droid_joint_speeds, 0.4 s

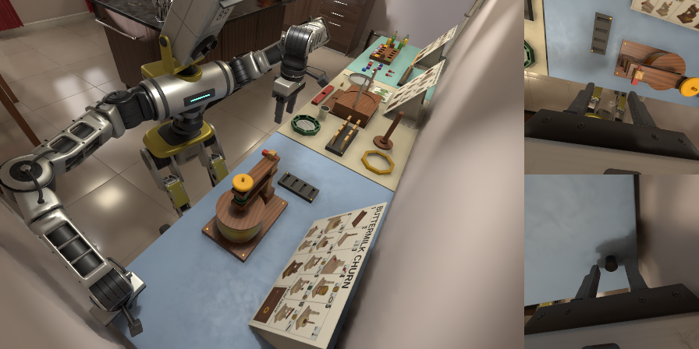R joints 97 64 -121 76 -81 79 -3, 421 -469 806, -20 -5 -98, 22 -98 0, 44. L joints 134 36 -99 102 -52 101 79, 361 134 1141, 1 0 -100, 23 -97 0, 60. Torso joints 358. Base. Camera 749 -394 1581, -42 52 -74, 68 72 12

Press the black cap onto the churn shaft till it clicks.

[-0.04, -0.01, -0.01, -0.02, 0.01, -0.04, 0.01, 0.97, 0.00, 0.00, 0.00, -0.01, 0.00, 0.01, 0.00, 0.45, -0.002, 0.000, 0.000, 0.000]
